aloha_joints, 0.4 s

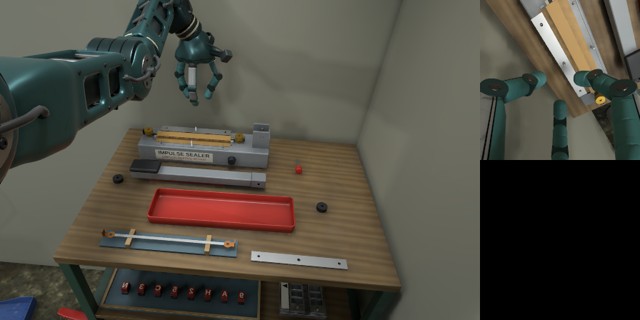R joints 5 66 42 -34 -88 -127, 678 -113 161, -7 0 -100, -43 90 3, 40, tips 0 -28 153, 24 14 153, -24 14 153. Torso joints 644. Base. Camera -88 -204 574, 78 -3 -63, 0 -100 4
[0.084, 1.145, 0.728, -0.591, -1.543, -2.211, 0.27, 0.000, -0.028, 0.153, 0.024, 0.014, 0.153, -0.024, 0.014, 0.153, 0.644, 0.000, 0.000, 0.000]

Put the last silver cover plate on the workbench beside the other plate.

[0.084, 1.152, 0.737, -0.590, -1.555, -2.219, 0.27, 0.000, -0.029, 0.153, 0.025, 0.014, 0.153, -0.024, 0.014, 0.153, 0.602, 0.000, 0.000, 0.000]
